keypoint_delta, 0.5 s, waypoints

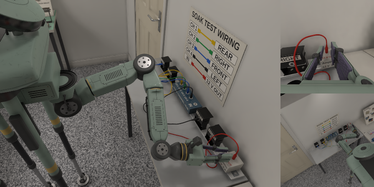R 316 664 405, 100 10 1, 1 0 -100, 22. Base. Camera 756, 0 66 75, 100 1 0

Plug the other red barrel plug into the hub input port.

R456370511452622505451626505
